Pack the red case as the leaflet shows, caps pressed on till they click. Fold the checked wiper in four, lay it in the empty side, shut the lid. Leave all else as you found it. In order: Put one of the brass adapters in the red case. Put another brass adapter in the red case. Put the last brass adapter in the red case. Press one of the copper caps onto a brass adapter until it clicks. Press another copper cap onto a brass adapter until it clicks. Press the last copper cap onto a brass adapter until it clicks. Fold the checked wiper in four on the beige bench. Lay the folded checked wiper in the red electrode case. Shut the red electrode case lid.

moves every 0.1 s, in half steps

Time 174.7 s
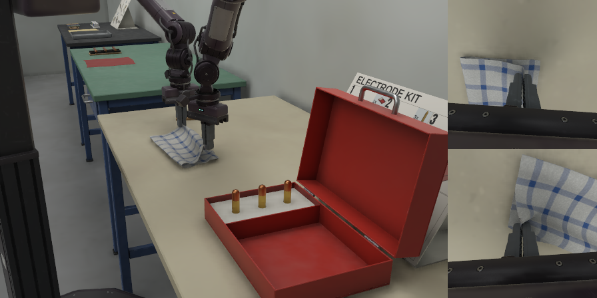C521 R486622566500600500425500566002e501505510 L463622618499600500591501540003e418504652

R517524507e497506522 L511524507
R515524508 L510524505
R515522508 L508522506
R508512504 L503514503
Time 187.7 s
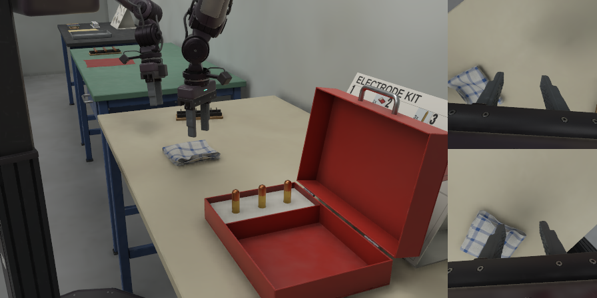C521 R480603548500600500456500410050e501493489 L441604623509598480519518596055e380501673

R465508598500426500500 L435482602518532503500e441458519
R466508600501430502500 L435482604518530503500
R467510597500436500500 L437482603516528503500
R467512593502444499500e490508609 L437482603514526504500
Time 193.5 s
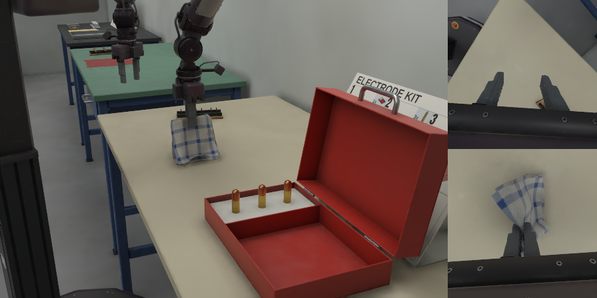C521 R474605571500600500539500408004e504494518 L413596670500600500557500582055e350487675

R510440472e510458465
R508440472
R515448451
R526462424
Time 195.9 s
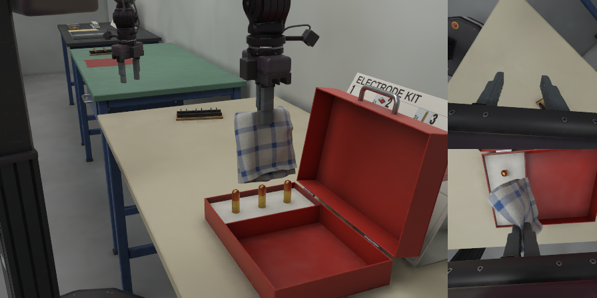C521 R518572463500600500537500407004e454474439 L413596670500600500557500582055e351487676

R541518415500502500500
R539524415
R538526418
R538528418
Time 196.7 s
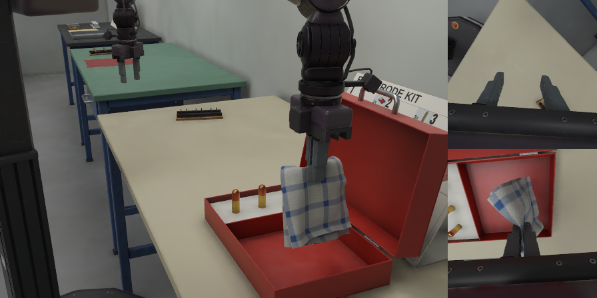C521 R536585428499600500536501407004e471480447 L414596670500600500557500582055e351487676

R518524460
R511528475
R501540489
R496552501
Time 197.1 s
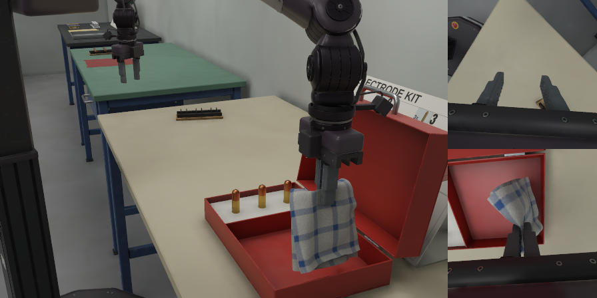C521 R538593424499600500536500407004e478485452 L414596670500600500557500582055e351487676

R496554508
R495552510
R489550518
R486550528
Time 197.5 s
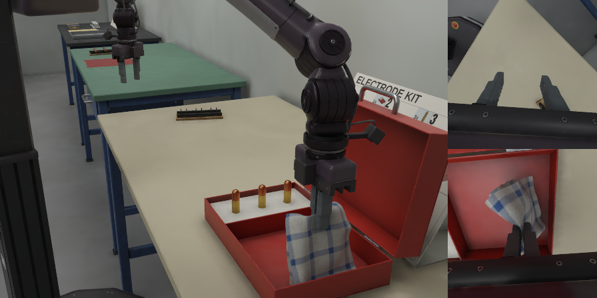C521 R537606427499600500536500407004e481491455 L414596670500600500557500582055e351487676

R483542533
R483536537
R483532539
R483530539
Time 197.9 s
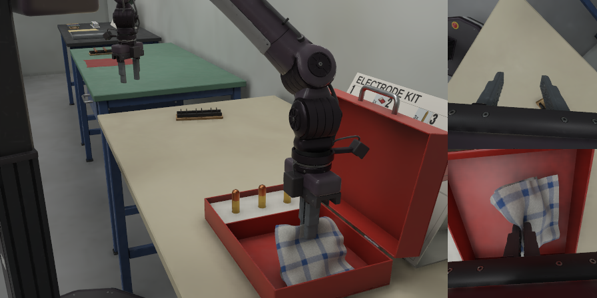C521 R534614435500600500536500407004e481492456 L414596670500600500557500582055e351487676

R483528539
R481528538
R484526535
R487522530
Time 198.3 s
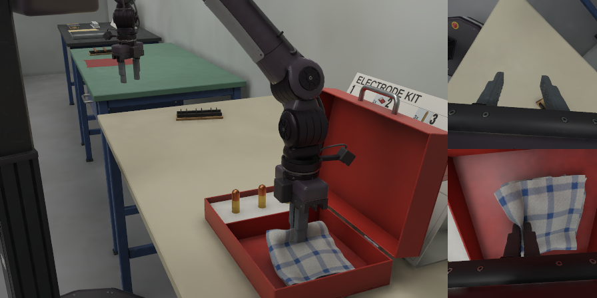C521 R531621443500600500536500407004e481494456 L414596670500600500557500582055e351487676

R487520530
R486520528
R486522528
R488520527
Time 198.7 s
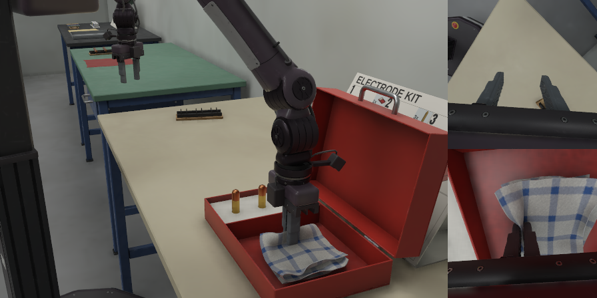C521 R528626449500600500536500407004e481496457 L414596670500600500557500582055e351487676

R491510518
hold
R497498499
hold
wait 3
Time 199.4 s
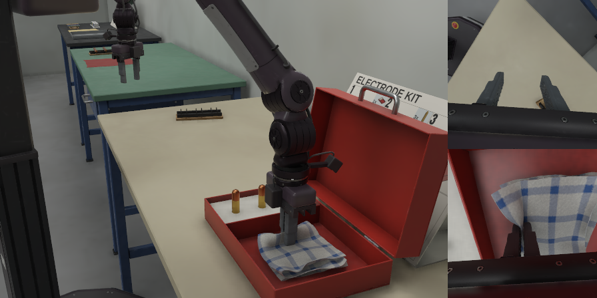C521 R528627451500600500536500407004e482497458 L414596670500600500557500582055e351487676

R497496503
hold
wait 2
R497498499500502500526
hold
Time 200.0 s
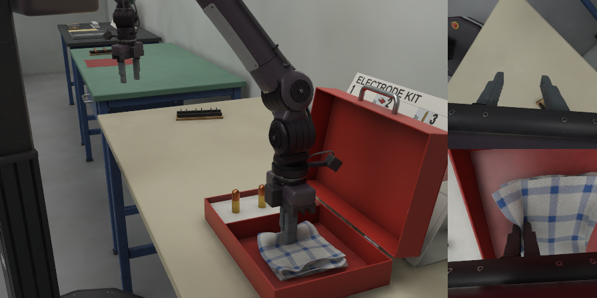C521 R528627451500600500536500407004e482496458 L414596670500600500557500582055e351487676

R496500501
hold
hold
hold
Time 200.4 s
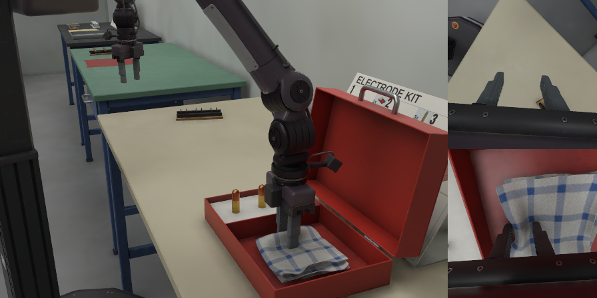C521 R527627451500600500536500407030e482497458 L414596670500600500557500582055e351487676

R498488501
R498470501
R498458501
R497454499
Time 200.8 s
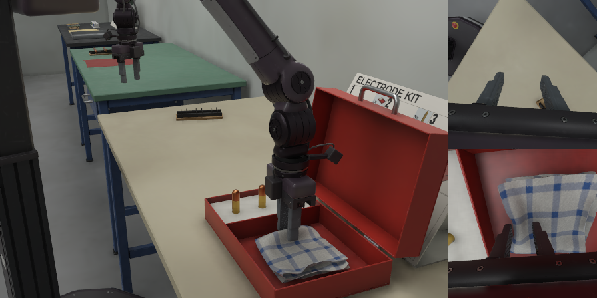C521 R527622451500600500535500407030e480492455 L414596670500600500557500582055e351487676

R500452500502502499500
R503446503501508497500
R511436507501520497515
R520422510503534495500
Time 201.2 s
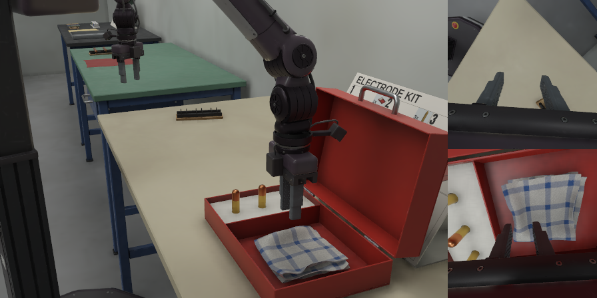C521 R529610451501600500528500404030e476485451 L414596670500600500557500582055e351487676

R532410515504548494500
R542402518506558494500e475480483 Le502500499
R549400520508568491500
R551400521511576490500
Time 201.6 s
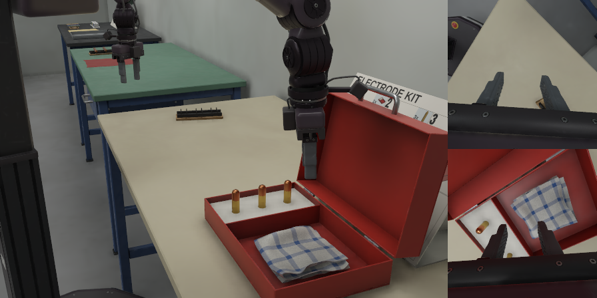C521 R538589455508600503485504401045e470479446 L414596670500600500557500582055e351487676

R551400521514578491500
R552398523515578493500
R552398523516574492500
R551398521517570494500
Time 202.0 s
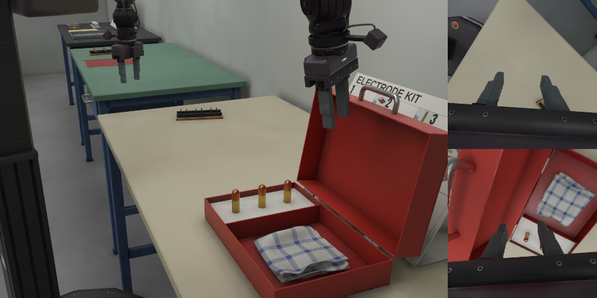C521 R551566460518598507433517428045e468477445 L414596670500600500557500582055e351487676

R549404522515560495500
R550416524513550496500
R552442523510536499500
R554476522506520500500
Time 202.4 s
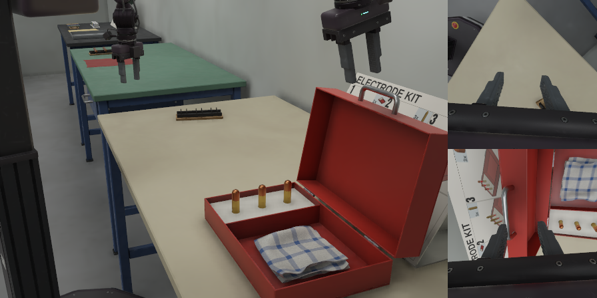C521 R562548465523597509411525461045e474479449 L413596670500600500557500582055e351487676

R542496518502510499500
R518500509
R500498500
hold
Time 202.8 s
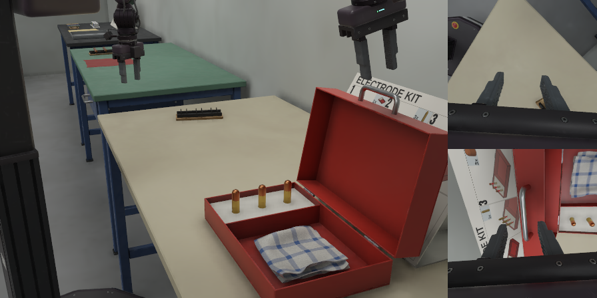C521 R569548467524597509409525466045e479481453 L414596670500600500557500582055e350487676

hold
hold
hold
hold
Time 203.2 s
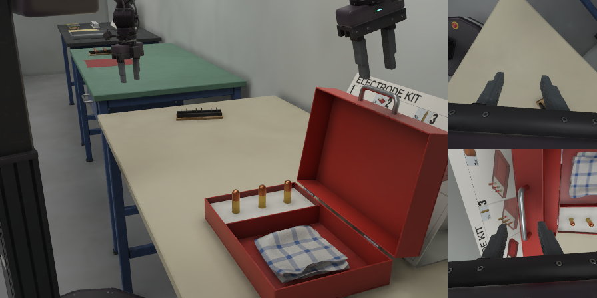C521 R568548467524597509410525466045e479481453 L414596670500600500557500582055e351487676

R499498503
hold
hold
hold
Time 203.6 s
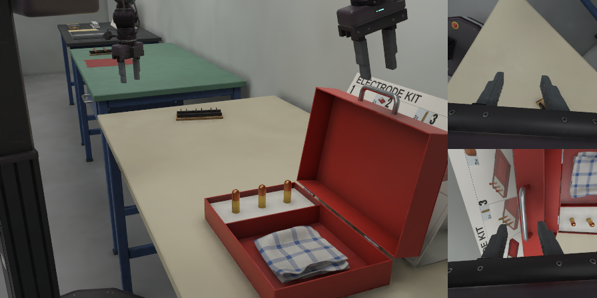C521 R569548467524597509410525466045e479481453 L414596670500600500557500582055e350487676

R499518503
R501540504
R501542504
R503536503
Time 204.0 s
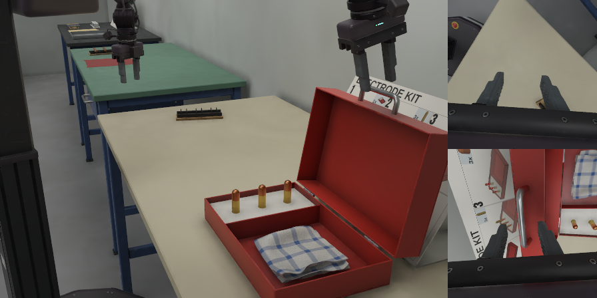C521 R569555468524597509410525466045e480482454 L414596670500600500557500582055e351487676

R505532503
R503530503
R499516503
R498502501
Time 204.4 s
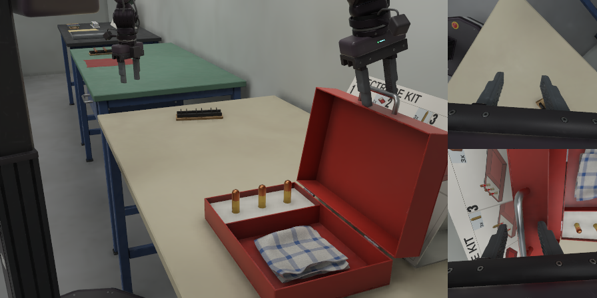C521 R571561468524597509410525466045e481484455 L414596670500600500557500582055e351487676

R498500501502500499469
hold
hold
hold
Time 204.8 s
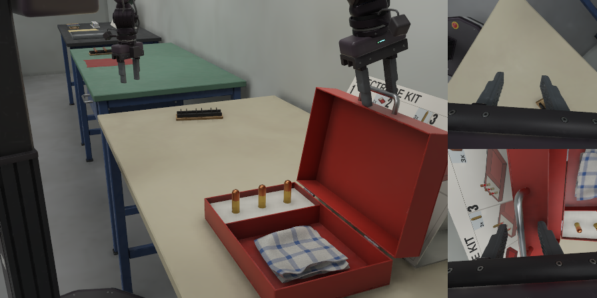C521 R571561468524597509410526466045e481484455 L413596670500600500557500582055e351487676

hold
hold
hold
hold
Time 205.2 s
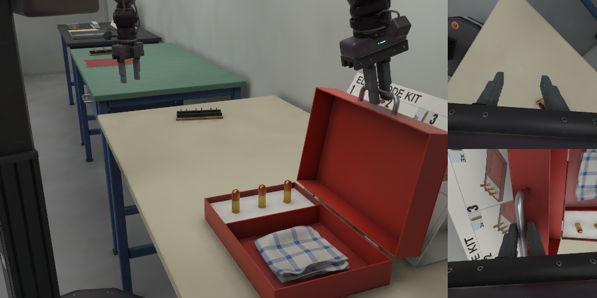C521 R571562468524597510410526466014e481484455 L414596670500600500557500582055e351487676

hold
hold
hold
hold
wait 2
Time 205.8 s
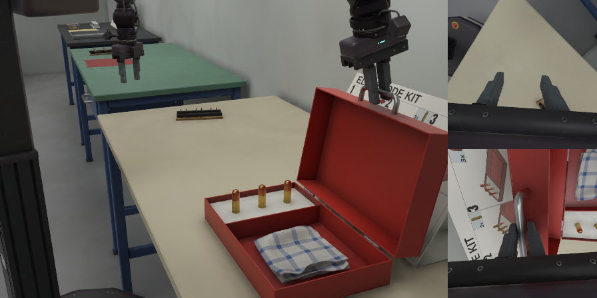C521 R571561468524597510410526466014e481484455 L414596670500600500557500582055e351487676

R494496500
hold
hold
hold
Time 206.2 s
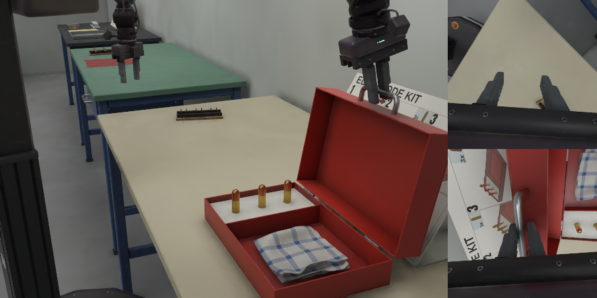C521 R571561468524597510410526466014e481484455 L414596670500600500557500582055e351487676

R474492492499498498500
R448486482501498496500
R425486472503500495500
R413488467503500495500
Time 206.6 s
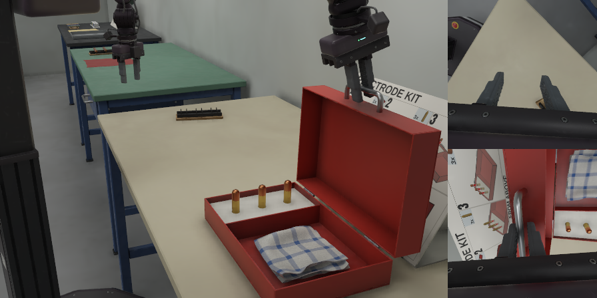C521 R560559464527596511411529465014e471478447 L414596670500600500557500582055e350487676

R408494465502500493500
R406504466502500493500e411458466
R407512467503500495500e413468474
R410520469503500495500e418476481
